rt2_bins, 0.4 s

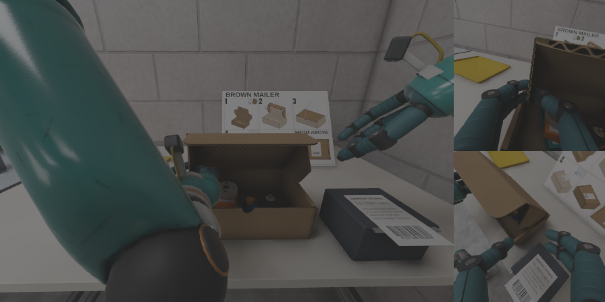R 459 -211 187, 46 46 -76, 78 -62 10, 50, tips 0 -34 145, 12 33 146, -12 33 147. L 504 61 120, 98 12 -17, 14 -98 11, 0, tips 0 7 145, 12 -6 146, -12 -7 146. Base. Camera 201 -2 274, 94 -2 -35, -2 -100 0

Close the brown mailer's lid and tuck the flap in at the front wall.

0 130 145 154 101 162 163 153 128 128 128 128 128 128 128 128 128 128 128 128 128 128 128 255 128 128 128 128 128 128 128 128 128 128 128 128
